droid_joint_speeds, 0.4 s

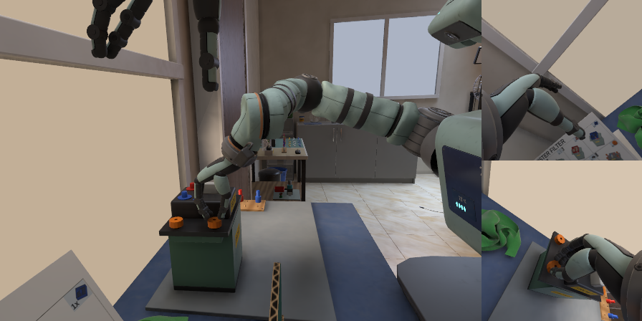R joints 118 37 -87 93 106 -103 130, 559 2 200, -2 0 -100, 96 -27 -2, 14, tips 13 26 105, 20 53 105, 6 53 106. L joints 145 86 -94 108 -120 84 -149, 538 242 444, 34 0 -94, -94 0 -34, 81, tips 13 10 103, 18 -89 104, 3 -90 105. Torso joints 180. Base. Camera 426 501 413, 15 -96 -22, -99 -15 -4

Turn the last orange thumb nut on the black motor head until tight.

[-0.72, 0.36, 0.79, 0.10, -0.21, 1.02, -2.97, 0.83, 0.000, 0.000, 0.000, 0.000, 0.000, 0.000, -0.001, -0.003, -0.002, -0.01, 0.02, 0.00, 0.00, 0.01, -0.01, -0.01, 0.00, 0.000, 0.000, 0.000, 0.000, 0.000, 0.000, 0.000, 0.000, 0.000, 0.000, 0.000, 0.000, 0.000]
